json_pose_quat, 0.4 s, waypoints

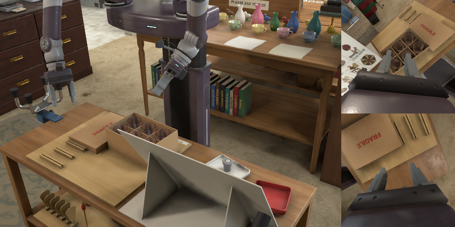R 452 -144 137, 20 32 -93, 95 -31 10, 64. L 332 231 229, 64 -29 -71, -69 -61 -37, 36. Base. Camera 1219 1000 796, -68 -55 -49, -61 79 -5
{"right": {"position": [0.452, -0.144, 0.137], "rotation": [0.068, -0.788, -0.585, -0.177], "gripper": 0.064}, "left": {"position": [0.332, 0.231, 0.229], "rotation": [0.025, -0.814, 0.438, -0.381], "gripper": 0.036}, "base": [0.000, 0.000, 0.000]}

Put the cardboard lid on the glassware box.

{"right": {"position": [0.471, -0.107, 0.129], "rotation": [0.049, -0.670, -0.729, -0.133]}, "left": {"position": [0.304, 0.221, 0.199], "rotation": [0.066, -0.826, 0.531, -0.180]}}
